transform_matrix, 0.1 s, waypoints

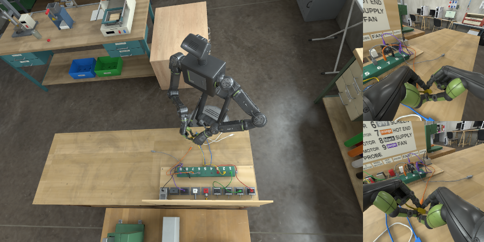R 416 149 74, 0 68 -73, 100 -6 -6, 5, tips 13 32 125, 16 61 126, 7 44 68, -10 41 60, -21 41 55. L 417 167 88, 0 -64 -77, -100 -5 4, 2, tips 14 -33 124, 17 -54 126, 7 -45 63, -11 -43 56, -22 -42 51. Base. Camera 772 593 1492, -27 -37 -89, -60 78 -15
right matrix: 0.087 0.996 -0.002 0.416 0.728 -0.062 0.683 0.149 0.680 -0.061 -0.730 0.074; gripper: 0.005; thumb: 0.013 0.032 0.125; index: 0.016 0.061 0.126; middle: 0.007 0.044 0.068; ring: -0.010 0.041 0.060; little: -0.021 0.041 0.055
left matrix: 0.067 -0.998 0.002 0.417 -0.768 -0.052 -0.639 0.167 0.637 0.041 -0.770 0.088; gripper: 0.002; thumb: 0.014 -0.033 0.124; index: 0.017 -0.054 0.126; middle: 0.007 -0.045 0.063; ring: -0.011 -0.043 0.056; little: -0.022 -0.042 0.051
base: 0.000 0.000 0.000

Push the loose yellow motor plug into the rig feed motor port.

right matrix: 0.085 0.996 -0.007 0.415 0.731 -0.058 0.680 0.146 0.677 -0.063 -0.733 0.071; gripper: 0.006; thumb: 0.014 0.032 0.125; index: 0.015 0.061 0.126; ring: -0.010 0.041 0.061; little: -0.021 0.040 0.054
left matrix: 0.070 -0.998 0.001 0.418 -0.767 -0.054 -0.640 0.167 0.638 0.044 -0.769 0.088; gripper: 0.000; thumb: 0.015 -0.041 0.122; index: 0.018 -0.047 0.124; middle: 0.006 -0.045 0.064; ring: -0.010 -0.043 0.056; little: -0.021 -0.042 0.052
base: 0.000 0.000 -0.001
